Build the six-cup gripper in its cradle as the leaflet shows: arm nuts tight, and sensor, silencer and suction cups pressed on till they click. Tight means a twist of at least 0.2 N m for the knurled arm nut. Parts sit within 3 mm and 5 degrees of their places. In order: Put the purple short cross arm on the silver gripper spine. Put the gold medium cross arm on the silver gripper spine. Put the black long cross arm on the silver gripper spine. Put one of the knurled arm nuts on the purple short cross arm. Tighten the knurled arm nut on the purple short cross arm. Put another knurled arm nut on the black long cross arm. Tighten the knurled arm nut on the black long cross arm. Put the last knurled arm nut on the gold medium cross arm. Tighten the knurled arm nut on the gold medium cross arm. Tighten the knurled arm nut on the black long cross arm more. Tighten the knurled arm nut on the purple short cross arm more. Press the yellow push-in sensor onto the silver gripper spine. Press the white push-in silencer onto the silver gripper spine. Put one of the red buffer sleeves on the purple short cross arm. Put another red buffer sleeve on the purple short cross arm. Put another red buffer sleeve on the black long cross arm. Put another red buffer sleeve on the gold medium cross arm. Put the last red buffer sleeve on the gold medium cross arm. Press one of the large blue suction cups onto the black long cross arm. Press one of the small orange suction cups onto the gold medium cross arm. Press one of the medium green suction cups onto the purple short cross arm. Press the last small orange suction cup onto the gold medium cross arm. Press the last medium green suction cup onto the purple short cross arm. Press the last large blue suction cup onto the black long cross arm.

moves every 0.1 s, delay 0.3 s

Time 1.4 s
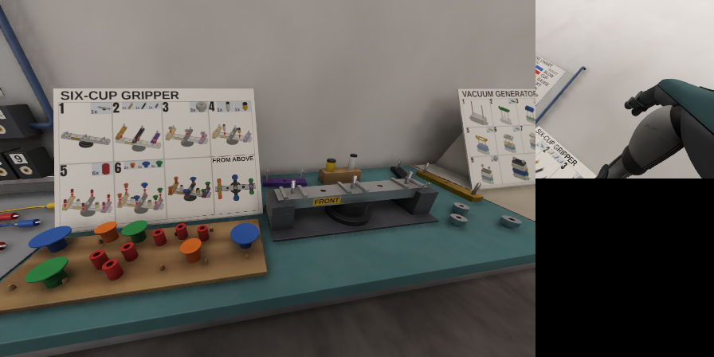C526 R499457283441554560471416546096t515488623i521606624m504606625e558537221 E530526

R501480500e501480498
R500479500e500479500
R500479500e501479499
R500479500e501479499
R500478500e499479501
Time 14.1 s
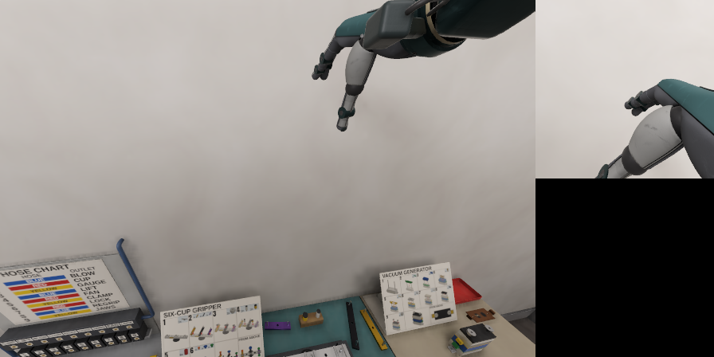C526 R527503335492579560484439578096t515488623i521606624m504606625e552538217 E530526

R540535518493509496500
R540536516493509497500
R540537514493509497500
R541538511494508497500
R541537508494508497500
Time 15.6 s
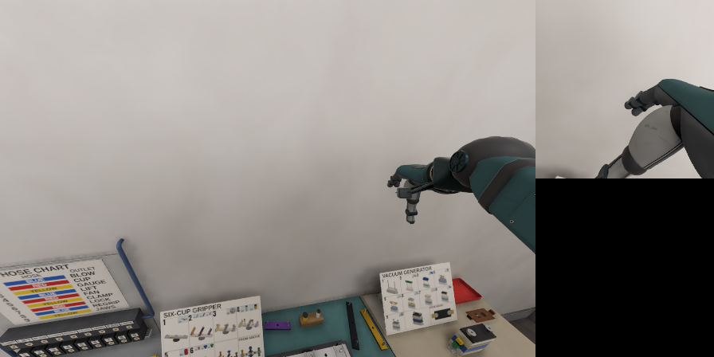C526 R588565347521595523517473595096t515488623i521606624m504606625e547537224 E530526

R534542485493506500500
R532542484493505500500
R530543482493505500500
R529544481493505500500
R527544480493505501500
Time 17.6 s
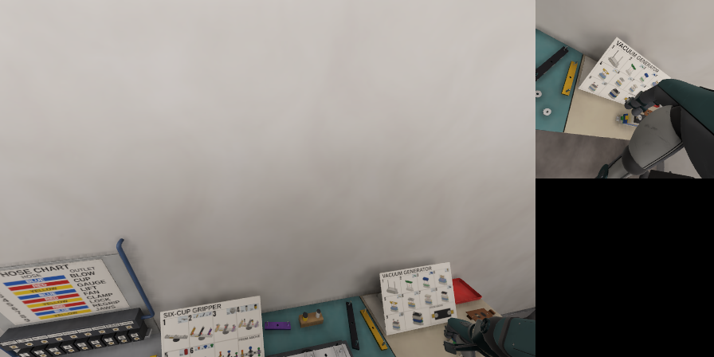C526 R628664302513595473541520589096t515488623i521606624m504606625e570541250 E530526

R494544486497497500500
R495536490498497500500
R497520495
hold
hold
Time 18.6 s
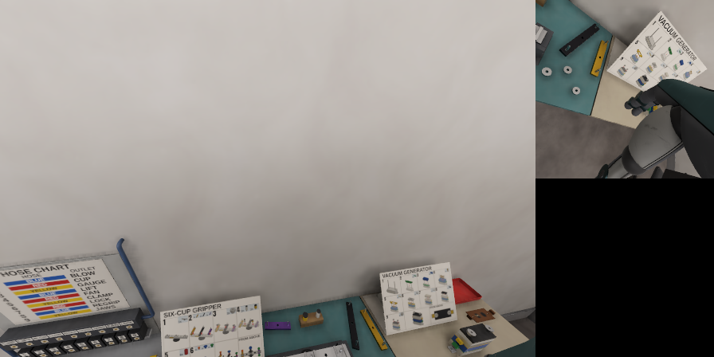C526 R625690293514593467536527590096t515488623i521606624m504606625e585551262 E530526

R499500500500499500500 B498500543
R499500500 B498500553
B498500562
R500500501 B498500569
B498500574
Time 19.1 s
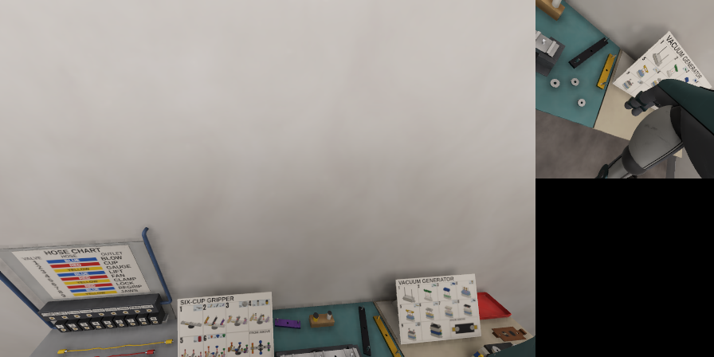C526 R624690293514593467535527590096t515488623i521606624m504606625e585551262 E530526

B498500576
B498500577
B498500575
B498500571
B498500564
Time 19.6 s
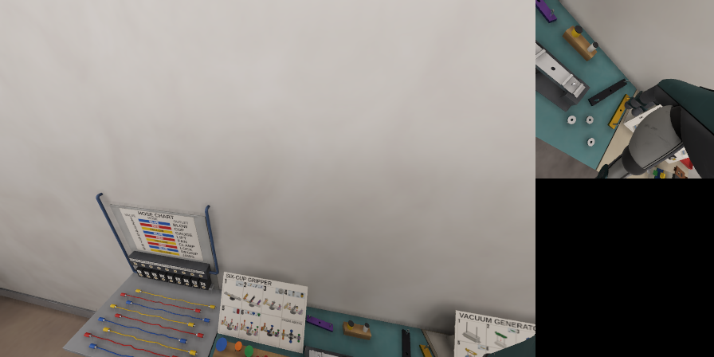C526 R624690293514593467535527590096t515488623i521606624m504606625e585551262 E530526

B498500555
B499500546
B499500535
R501500500 B499500522
R501500499500500500500 B500500509
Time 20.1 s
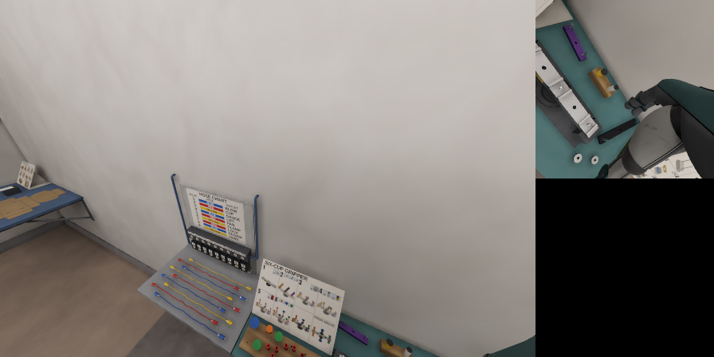C526 R625690293514593467535527590096t515488623i521606624m504606625e585551262 E530526

hold
hold
hold
hold
E499501
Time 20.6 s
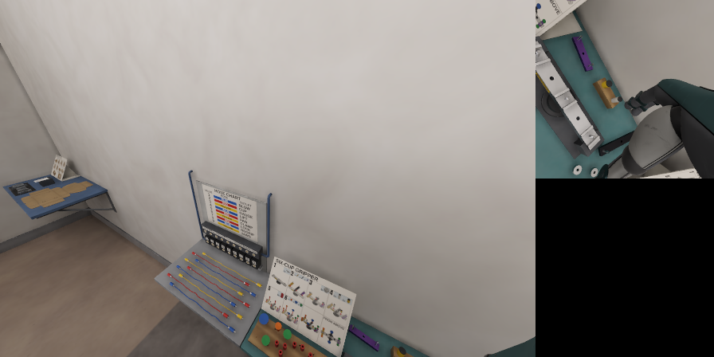C526 R625690293514593467535527590096t515488623i521606624m504606625e585551262 E530526

E486517
E461545
E432579
E411603
E406610
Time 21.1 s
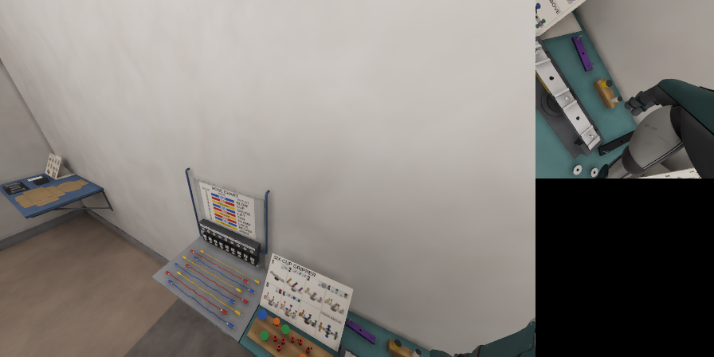C529 R621689300516593467530527592096t515488623i521606624m504606625e583550267 E527530

E418596
E445565
hold
hold
hold
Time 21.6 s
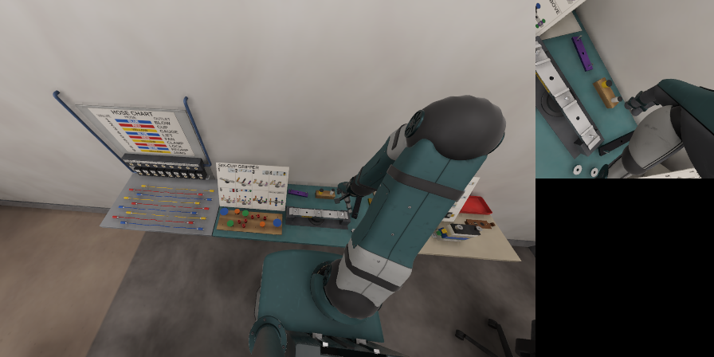C558 R578679354528593477488527596096t515488623i521606624m504606625e558540307 E502559

hold
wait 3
Ri499500500m500496500
Ri497500500m500476497
Ri496500500m501449480
Ri495500500m502445456
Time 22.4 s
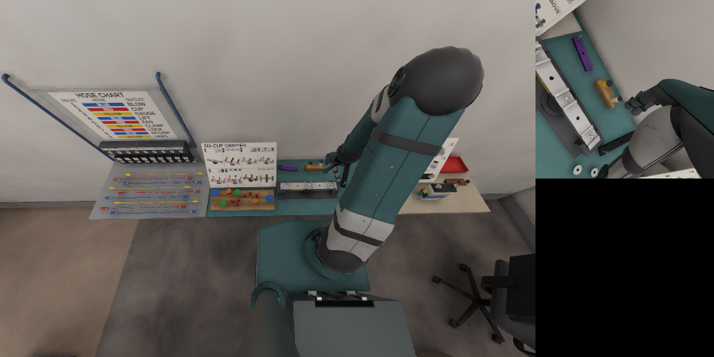C561 R573679358529593478484527595096t515488623i521606624m504605625e555539311 E500562

Rm501466457
Rm501488474
Rm501497492
Rm501499495
hold
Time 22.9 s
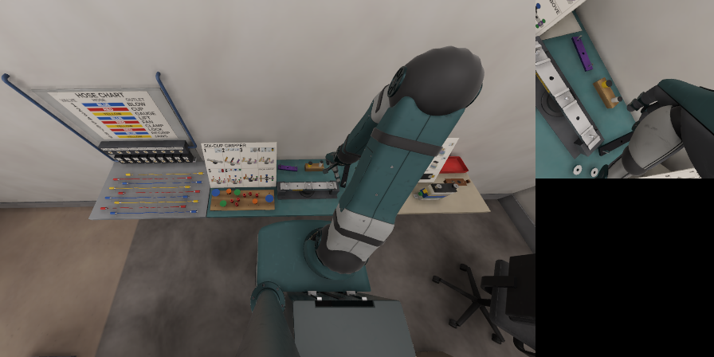C561 R573679358529593478484527595072t515488623i515605624m506545580e555539311 E500562

Rm500500497
hold
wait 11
R493507509502502502500t500503501i500494501
R485515519504505504500t500512502i500483502
R480524526505505505500t500511501i500484501
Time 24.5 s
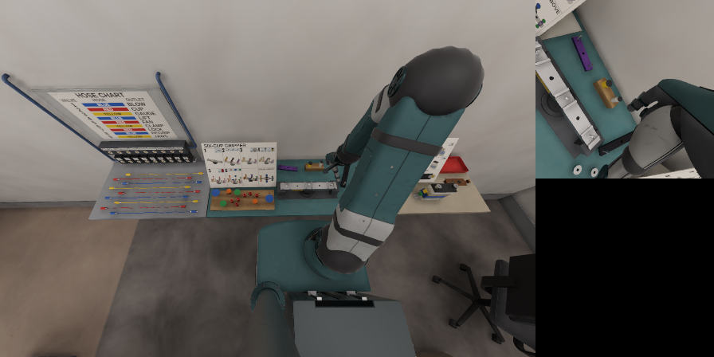C561 R573679358529593478484527595071t515488623i515605624m506543575e555539311 E500562

R477531529505505505500t500512500i500487500
R476535529506505505500t500509500i500489500
R475535529506505505500t500511500i500488500
R475536529505505506500t500512500i500495500
R476536529505505506500t500510500i500496500
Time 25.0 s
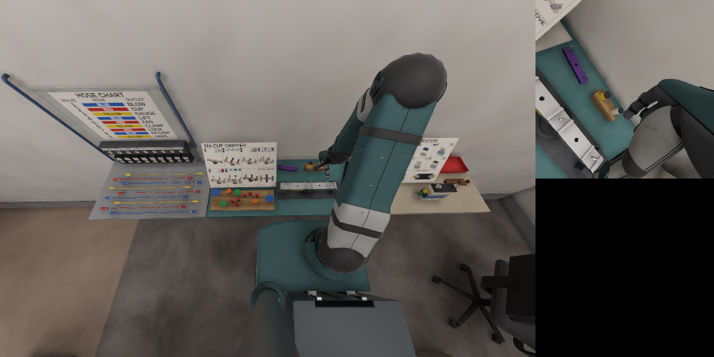C561 R565690369521596483490519598048t515502625i515586625m506543575e554551326 E500562

R476537529505505506500t500501500i500496500
R476537529505505506500t500511499i501483498m500500497
R476537528505505506500t500503500i500499500m500500499
R476537528505505506500i500501500
R477537528504505507500i500508501
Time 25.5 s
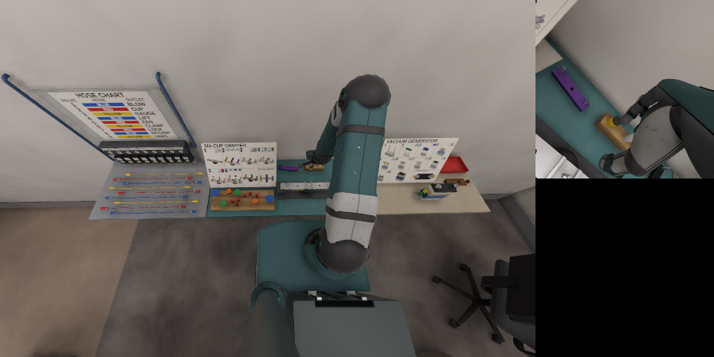C561 R552710385509599490498510599030t515514625i515575625m506543575e548571341 E500562

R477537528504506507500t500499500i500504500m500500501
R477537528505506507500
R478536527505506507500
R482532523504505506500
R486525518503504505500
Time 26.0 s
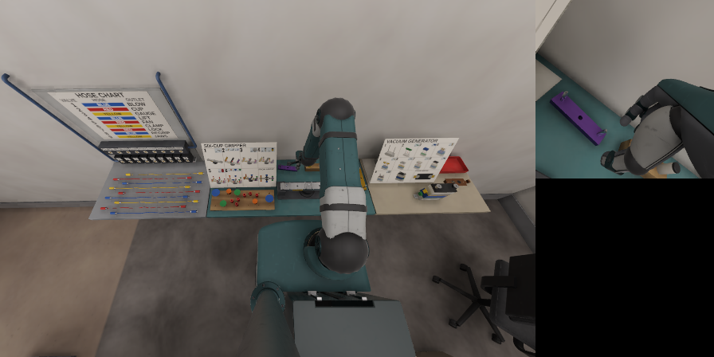C561 R539730401496600496508504600027t515517625i516576625m506543574e542595350 E500562

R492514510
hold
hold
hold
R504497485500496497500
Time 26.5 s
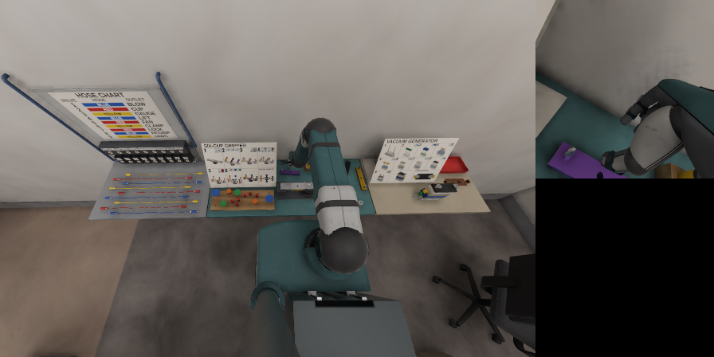C561 R532743410488599501514500599027t515517625i516576625m506543574e538608351 E500562

R509495470500492493500
R511497464500491492500
R510502467499492493500
R506503481499495496500
R502502494
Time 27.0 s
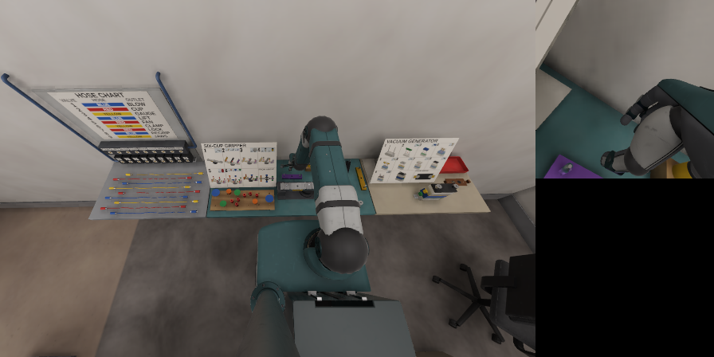C561 R535742402494600501507499600027t515517625i516576625m506543574e540604351 E500562

hold
hold
R493497498504498500500
R485495497509496500500
R478497496512495500500
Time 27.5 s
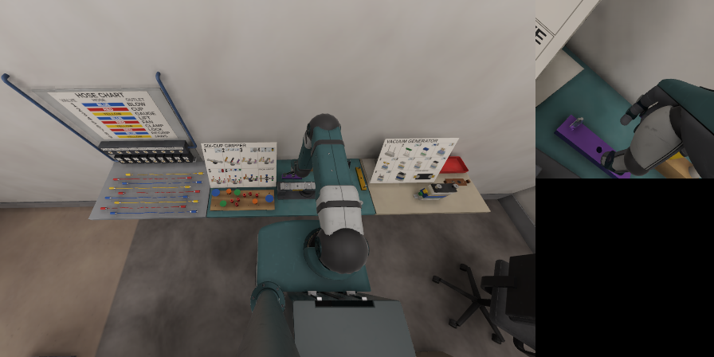C561 R537743395500600500501500600027t515517625i516576625m506543574e540603351 E500562

R474500495514494501500
R476502496513495501500
R481504496510496501500
R489503498506497501500
R495501499502499500500
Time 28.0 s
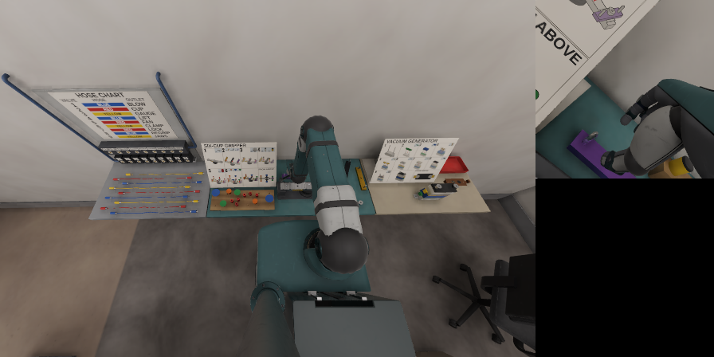C561 R527741394499598519493481598027t515517625i516576625m506543574e533608351 E500562

hold
hold
hold
hold
R500513501
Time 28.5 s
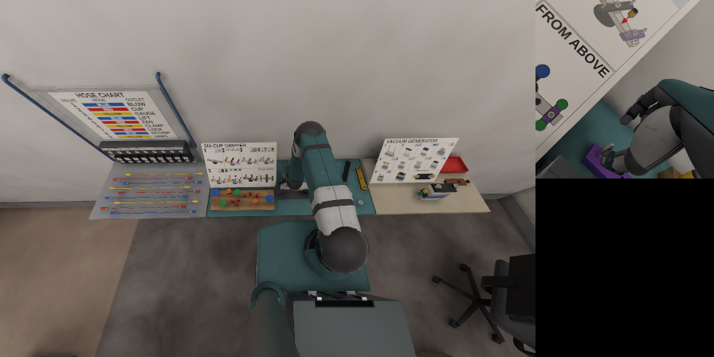C561 R523742393497597526490474596027t515517625i516576625m506543574e531611351 E500562

R500525501
R500527500
R500522501
R500512508
R499503516
R499502520
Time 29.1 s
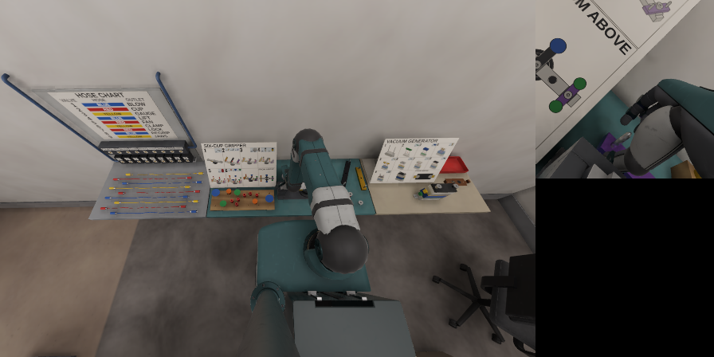C561 R523753394497597526490474596027t515517625i516576625m506543574e531621350 E500562

R499500519
R500499511m500501501
Rt499501500
R501500501
hold
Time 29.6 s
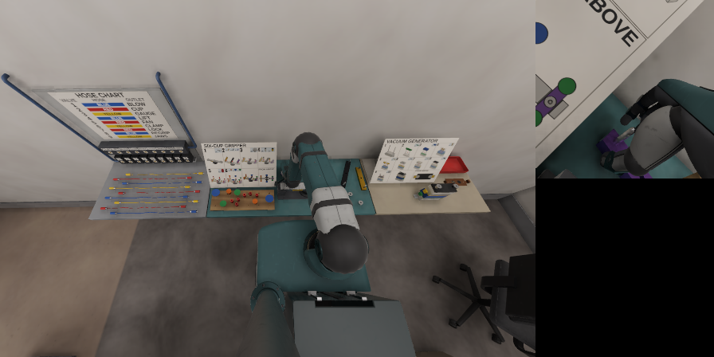C561 R522754402498597525490474596028t516517625i516576625m506543574e532623350 E500562

hold
R502490497499501501500
R505481495497503503500m500499499
R511482495495507505500
R517487496493510506500
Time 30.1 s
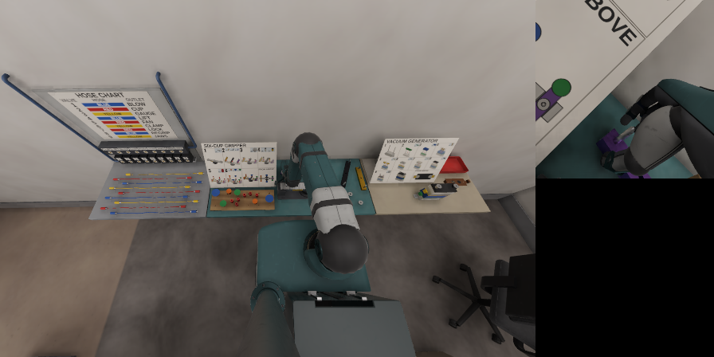C561 R523752402497597525491475596028t515517625i516576625m506544575e532621350 E500562

R520489497491511507500
R521490497491512507500
R521492495491512507500
R520493495492512507500
R518496497493510506500
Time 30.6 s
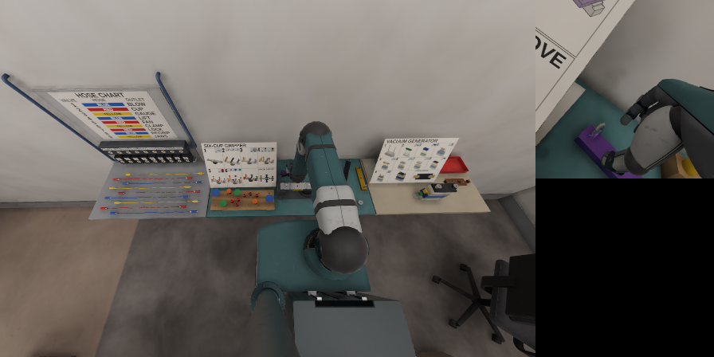C561 R531745399489598514511488599027t515517625i516576625m506543574e538609351 E500562

R514499498495508504500
R508500499497504502500
hold
R501500500500500500500
hold
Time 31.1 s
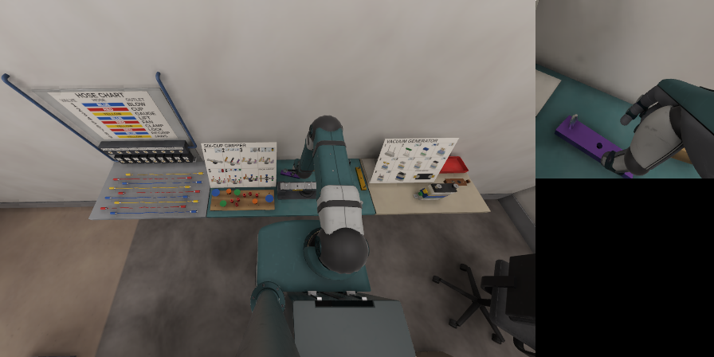C561 R538743397482598505528500596027t515517625i516576625m506543574e543605351 E500562

R500502500
R495513502500499500500
R491525503500498500500
R493529503500498500500
R496525502
R499515500
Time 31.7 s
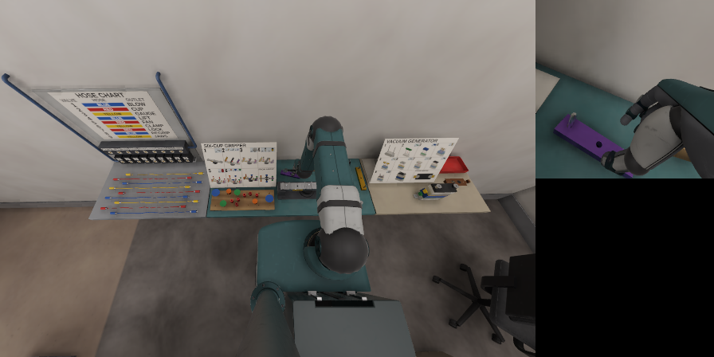C561 R537747398482598505527500596027t515517625i516576625m506543574e542611351 E500562

hold
hold
hold
Rt500507500i499495500
Rt500513500i499489500
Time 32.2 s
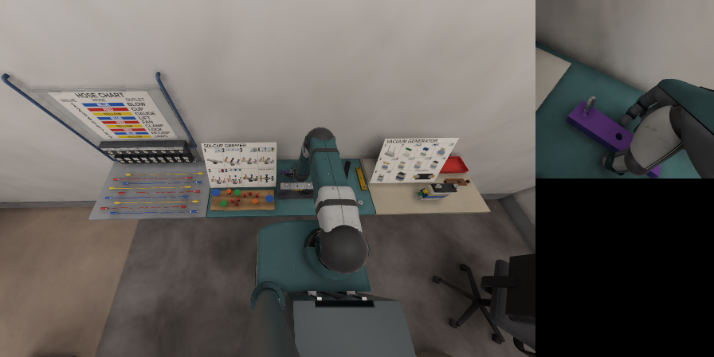C561 R536755398482598505525500597027t515517625i516576625m506543574e541618351 E500562

Rt500512500i500489500
Rt500501499i500497500
Rt501503498i501497499
Rt501510497i502491497m500500497
Rt501516496i502486496
Rm500500497
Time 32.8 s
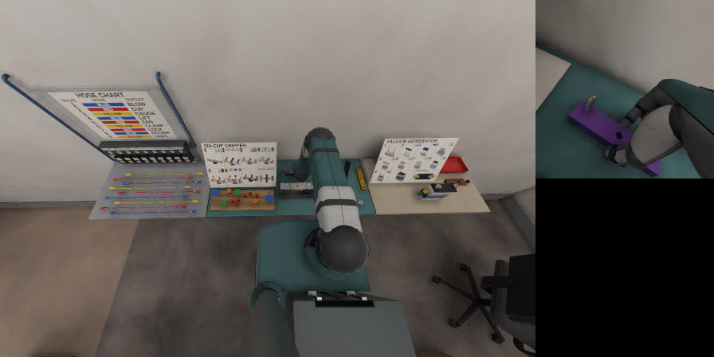C561 R536755398482598505525500597015t515526625i515569626m506543574e541618351 E500562

Rt502516496i502485496m500500497
Rm500500497
Rm500500497
R500497500m500500497
R504485498500501500500
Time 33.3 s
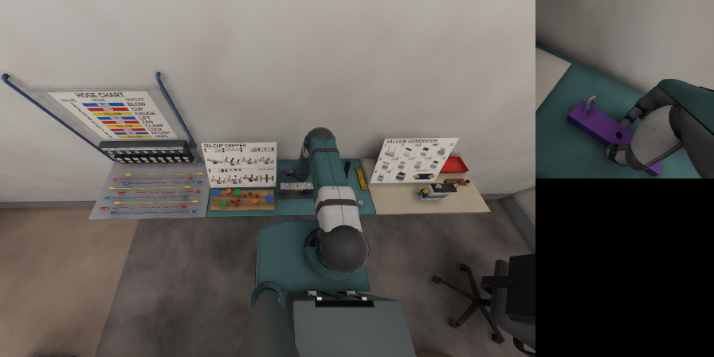C561 R536756398482598505525500597012t515528624i516567625m507543569e541618351 E500562

R510472495500502500500m500500497
R523467489500505500500
R535468482500508500500
R542471479500510500500m500501498
R545473478500511500500
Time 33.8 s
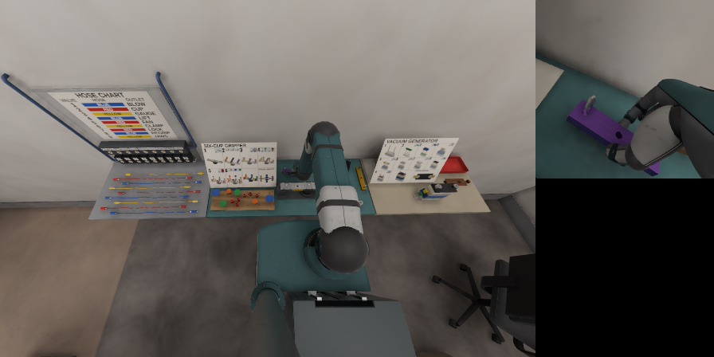C561 R541746395482598506529500596012t515528624i516567625m507543565e545608351 E500562

R546474478499511500500
R546474478499511500500
R547476477500512500500
R549478476500513500500
R550482476500513500500
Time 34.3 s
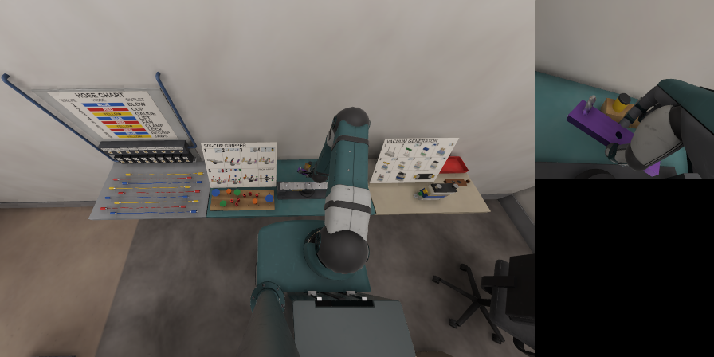C561 R564731384483598509548500588013t515528624i516567625m507544563e561592347 E500562

R550488476499513500500
R543500479499511500500
R533510484500508499500
R519509491500504499500
hold
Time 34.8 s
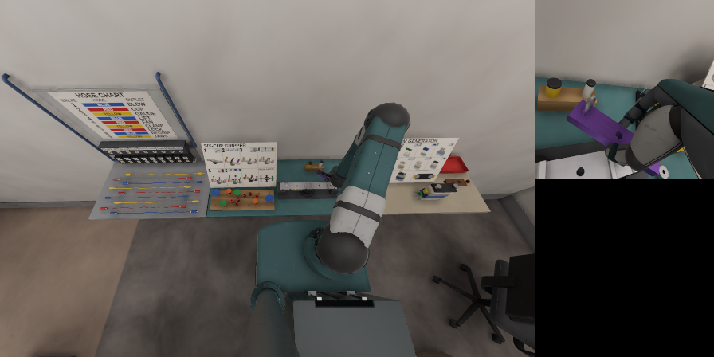C561 R588724372485598513567500574013t515528624i516567625m507544563e577585338 E500562

R502500498
hold
hold
hold
R500505499
